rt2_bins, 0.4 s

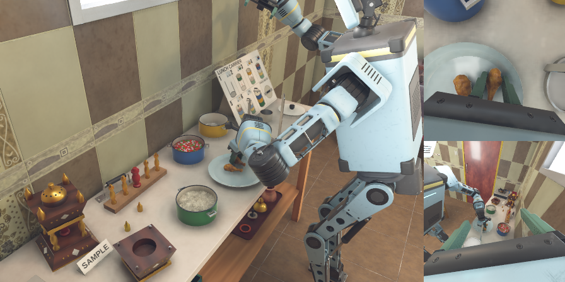R 529 -108 546, -21 94 -27, 87 31 40, 110. L 420 247 21, 33 -10 -94, -30 -95 0, 32. Base. Camera -143 1324 846, 46 -72 -52, -84 -54 0

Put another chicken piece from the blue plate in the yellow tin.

0 128 128 128 128 128 128 0 149 121 159 129 133 112 182 128 128 128
